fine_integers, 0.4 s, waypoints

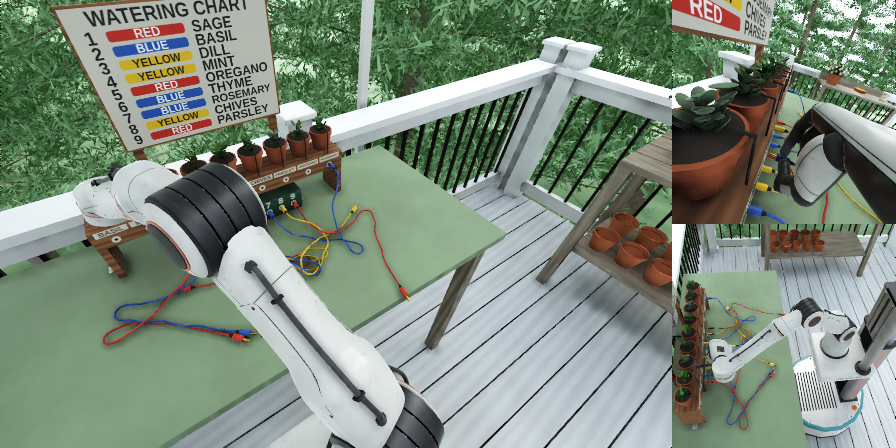R 743 44 129, 33 -23 -91, -11 -97 21, 0, tips 21 50 155, 26 77 158, 10 64 89, -14 62 79, -31 60 71. Base. Head -33 44. Camera 11 113 721, 61 -39 -69, -54 -84 0
74304,4379,12864,28665,-1010,5116,0,2121,4964,15518,2640,7696,15802,964,6437,8889,-1414,6170,7867,-3127,5987,7144,0,0,0,-5712,7664

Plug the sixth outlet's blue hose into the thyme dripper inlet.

75001,4281,12952,28672,-999,5118,0,2425,5927,15099,2844,6757,15242,966,6436,8901,-1458,6120,7908,-3057,5986,7166,1,-4,-1,-5712,7672
